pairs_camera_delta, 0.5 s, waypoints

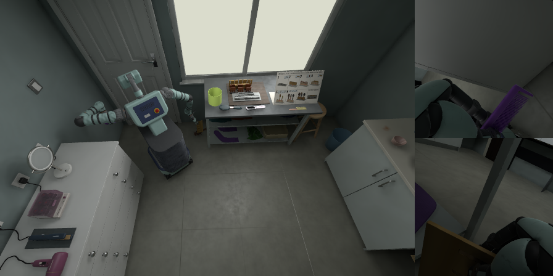R -131 -195 2270, 42 45 78, 32 73 -60, 0, tips 13 34 105, 20 46 106, 3 46 105. L -1006 -158 1807, 19 38 90, -26 -87 42, 0, tips 13 -31 104, 18 -41 105, 3 -42 105. Base. Camera 1996, -4 -57 -82

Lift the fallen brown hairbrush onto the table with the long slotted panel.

R: position x=+17 y=+5 z=-3 rotation rx=+0.2 ry=-5.7 rz=-8.4 thumb thumb_x=+0 thumb_y=+18 thumb_z=-7 index index_x=-3 index_y=-13 index_z=-6 middle middle_x=+1 middle_y=-7 middle_z=-4 | L: position x=+0 y=+1 z=+0 rotation rx=+0.2 ry=-0.4 rz=+0.2 thumb thumb_x=+2 thumb_y=-13 thumb_z=-4 index index_x=-1 index_y=+5 index_z=-2 middle middle_x=+1 middle_y=+5 middle_z=-2 | base forward=+0 left=+0 turn_left=+0.0
